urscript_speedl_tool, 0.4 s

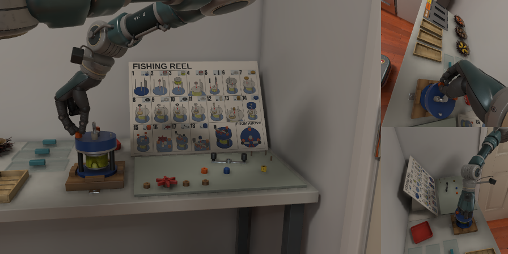R -265 224 825, 10 99 -2, -96 10 26, 6, tips 14 36 124, 21 58 126, 4 57 126, -10 40 67, -21 39 60. Base. Camera 361, 0 26 97, 100 -1 0

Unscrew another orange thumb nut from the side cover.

speedl(in_tool([-0.005, -0.006, -0.001, 0.04, -0.02, -1.94]), a=5)
rq_move(247)
set_thumb([0.003, 0.004, 0.001])
set_index([0.004, -0.005, -0.005])
set_middle([0.000, 0.003, -0.002])
set_ring([0.000, 0.000, 0.000])
set_little([0.000, 0.000, 0.000])
set_base([0.000, 0.000, 0.000])
